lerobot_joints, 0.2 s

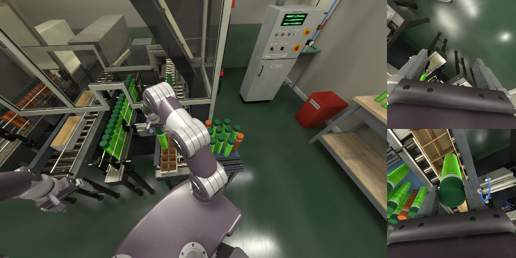R joints 7 36 26 79 -8 35 53, 523 -262 358, 7 -9 -99, 80 59 0, 51. L joints 4 16 17 110 0 37 -4, 411 213 441, 0 0 -100, 0 100 0, 94. Torso joints 975. Base. Head -45 52. Camera -4 -54 1039, 43 -43 -79, -71 -71 0
{"right_j1.pos": 6.7, "right_j2.pos": 36.0, "right_j3.pos": 25.8, "right_j4.pos": 78.5, "right_j5.pos": -8.1, "right_j6.pos": 35.5, "right_j7.pos": 53.3, "right_grip.pos": 54, "left_j1.pos": 4.1, "left_j2.pos": 16.0, "left_j3.pos": 17.1, "left_j4.pos": 109.8, "left_j5.pos": 0.0, "left_j6.pos": 37.1, "left_j7.pos": -4.2, "left_grip.pos": 100, "t1.pos": 975.4, "forward.pos": 0.0, "left.pos": 0.0, "turn_left.pos": 0.0, "pan.pos": -45.0, "tilt.pos": 52.0}

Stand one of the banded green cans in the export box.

{"right_j1.pos": 6.5, "right_j2.pos": 38.8, "right_j3.pos": 26.8, "right_j4.pos": 77.1, "right_j5.pos": -8.9, "right_j6.pos": 33.3, "right_j7.pos": 54.4, "right_grip.pos": 43, "left_j1.pos": 4.1, "left_j2.pos": 15.9, "left_j3.pos": 17.1, "left_j4.pos": 109.9, "left_j5.pos": 0.0, "left_j6.pos": 37.1, "left_j7.pos": -4.1, "left_grip.pos": 100, "t1.pos": 975.4, "forward.pos": 0.1, "left.pos": 0.1, "turn_left.pos": 0.0, "pan.pos": -44.9, "tilt.pos": 52.0}
